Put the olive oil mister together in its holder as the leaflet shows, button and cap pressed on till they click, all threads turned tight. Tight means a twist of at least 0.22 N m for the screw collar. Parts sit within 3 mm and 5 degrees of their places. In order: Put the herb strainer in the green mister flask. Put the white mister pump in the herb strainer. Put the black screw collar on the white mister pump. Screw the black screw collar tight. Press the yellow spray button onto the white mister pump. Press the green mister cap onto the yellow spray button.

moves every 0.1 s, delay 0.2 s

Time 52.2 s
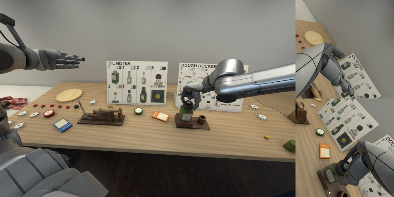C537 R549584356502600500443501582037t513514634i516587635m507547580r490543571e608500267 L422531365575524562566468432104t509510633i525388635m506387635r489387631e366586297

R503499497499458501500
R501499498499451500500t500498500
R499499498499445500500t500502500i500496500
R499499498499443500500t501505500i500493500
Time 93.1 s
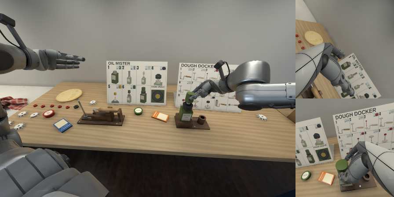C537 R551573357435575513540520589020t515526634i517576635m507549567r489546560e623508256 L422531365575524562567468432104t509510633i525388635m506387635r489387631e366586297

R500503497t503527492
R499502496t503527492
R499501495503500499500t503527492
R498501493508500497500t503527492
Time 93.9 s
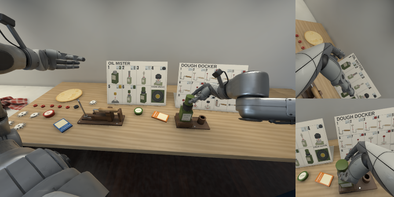C537 R550576355439576521541507591020t515526634i517576635m507549567r489546560e627516255 L422531365575524562567468432104t509510633i525388635m506387635r489387631e366586297

R500500499t503527492
R500500499t503527492
Rt504527492
Rt504528492
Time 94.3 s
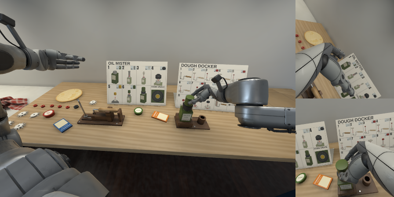C537 R550577355441576526541501591020t515526634i517576635m507549567r489546560e630522255 L422531365575524562567468432104t509510633i525388635m506387635r489387631e366586297

Rt504528492
R500500499t504528492e498497502
R500503499t504528491
R500505499t504528491
R501507498t504528491
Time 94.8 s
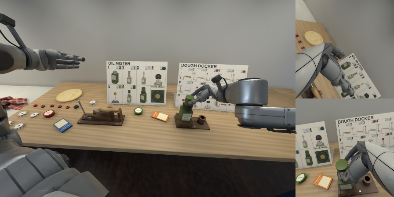C537 R550577355441576526541501591020t515526634i517576635m507549567r489546560e630522255 L422531365575524562567468432104t509510633i525388635m506387635r489387631e366586297

R501508499t504527492
Rt504527492
R501504499t504527492
R500500499t504527492
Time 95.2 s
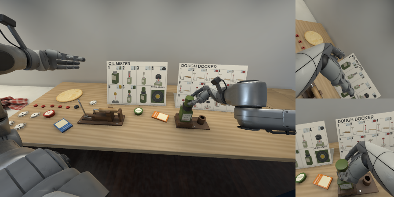C537 R550578356440576527541500591020t515526634i518576635m507549567r489546560e630524256 L422531366575524562567468432104t509510633i525388635m506387635r489387631e366587298

R500497499t504527492
R500495499
R500495499
hold
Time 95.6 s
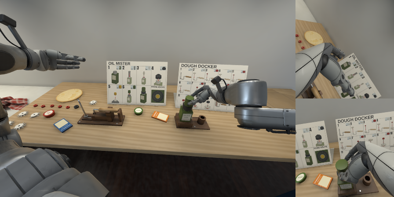C537 R550578355440576526541501591020t515526634i517576635m507549567r489546560e630522255 L422531366575525562567468432104t509510633i525388635m506387635r489387631e366586297

hold
hold
R501498498
R501500498
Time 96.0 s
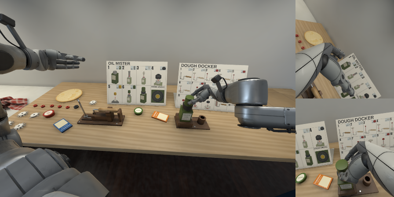C537 R550577355441576526541501591020t515526634i517576635m507549567r489546560e630522255 L422531365575524562567468432104t509510633i525388635m506387635r489387631e366586297

R501502498
R500503499t502514497i501486497
R500501499500500500500t500501500i500499500
Rt500499500i500501500
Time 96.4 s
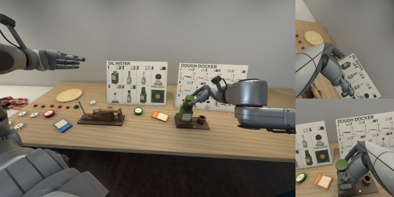C537 R550578355440576526541501591021t514525634i517576635m507549567r489546560e630523255 L422531365575524562567468432104t509510633i525388635m506387635r489387631e366586297

hold
Ri500500499
Rt500499500i500501500
Rt499496499i500505500m500500501r500500501
Rt499490500i500510501m500499506r500498505
R500497498r500499506
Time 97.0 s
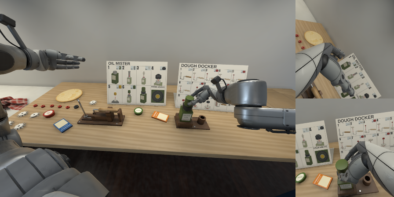C537 R550578355441576526541501591024t514523634i517578635m507549567r489546560e630523255 L422531365575524562567468432104t509510633i525388635m506387635r489387631e366586297

R500494498t499495500i499503500m500500506r500499506
R502489498t500499500m500500506r500499506
R503483498t500501500m500499506
R508478495r500499503
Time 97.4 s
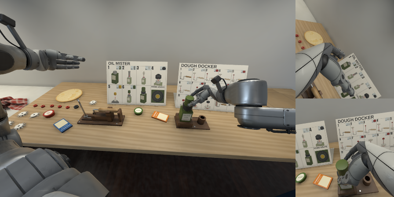C537 R550577355441576526541501591037t513514634i517587636m507548575r489545567e630521254 L422531365575524562567468432104t509510633i525388635m506387635r489387631e366586297

R515474492
R523474488m500500501e502475474
R531474485
R533477483
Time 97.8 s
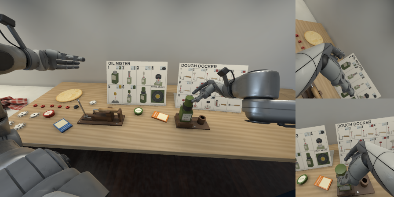C537 R553569354441576526541501591035t513515634i516586635m507547580r489543571e630516250 L422531365575524562567468432104t509510633i525388635m506387635r489387631e366586297

R531480484
R524486488
R516490492
R509495495
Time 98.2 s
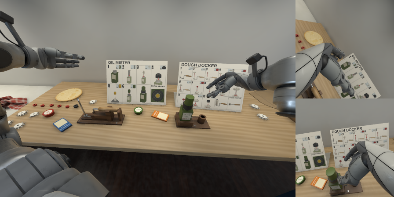C537 R566559348440576526541501591035t513515634i516586635m507547580r489543571e633506237 L422529365575524562567468432104t509510633i525388635m506387635r489387631e366585298

R504497497
hold
hold
hold
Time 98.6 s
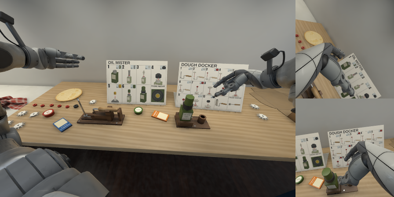C537 R571556346440576526541501591035t513515634i516586635m507547580r489543571e633503232 L422530366575524562567468432104t509510633i525388635m506387635r489387631e366585298

hold
hold
hold
hold
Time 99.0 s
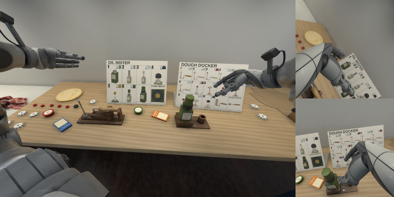C537 R571556346441576526541501591035t513515634i516586635m507547580r489543571e633503232 L422530365575524562567468432104t509510633i525388635m506387635r489387631e366585298

hold
hold
hold
hold
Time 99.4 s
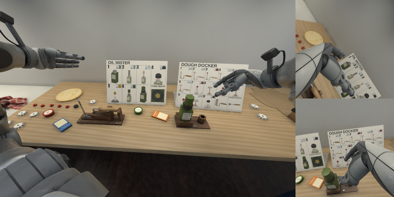C537 R571556346441576526541501591035t513515634i516586635m507547580r489543571e633503232 L422530365575524562567468432104t509510633i525388635m506387635r489387631e366585298

done
